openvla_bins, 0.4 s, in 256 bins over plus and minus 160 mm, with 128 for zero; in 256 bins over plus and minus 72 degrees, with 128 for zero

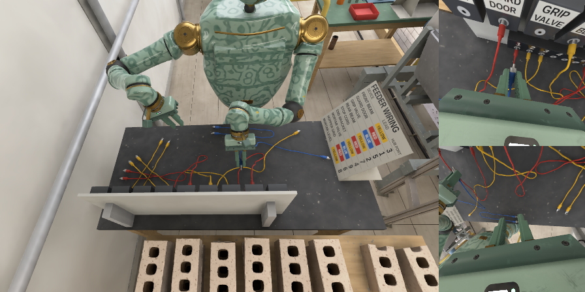R -165 -86 826, 41 46 79, -91 25 33, 26. L 86 69 848, 8 87 49, -100 5 8, 13. Base. Camera 969, -7 -51 -86

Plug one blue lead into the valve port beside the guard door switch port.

128 128 128 128 128 128 59 100 159 112 131 128 128 0 128 128 128
